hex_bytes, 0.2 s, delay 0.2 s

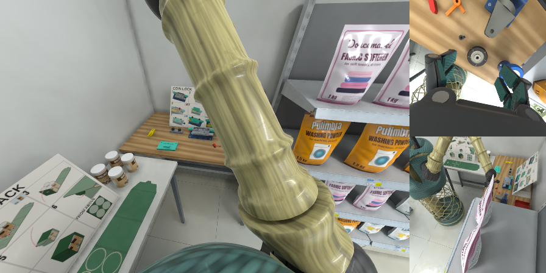R 227 464 590, 0 100 0, 99 0 12, 90. Base. Head -30 38. Camera 601, 0 62 79, 100 0 0

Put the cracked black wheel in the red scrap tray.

7FF8007FB8028017F0327800800800800800
